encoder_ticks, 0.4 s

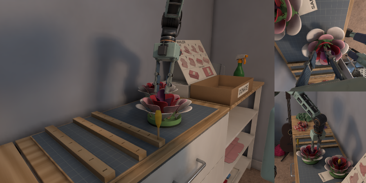R joints 17 49 -21 84 31 65 28, 511 -210 937, -6 28 -96, -98 -21 0, 33. Torso joints 416. Base. Camera 75 369 1108, 69 -68 -25, -71 -70 -3
2236,2609,1811,2999,2396,2788,2372,33,416,0,0,2048

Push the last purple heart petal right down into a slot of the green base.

2218,2573,1804,3063,2411,2721,2387,33,416,0,0,2048
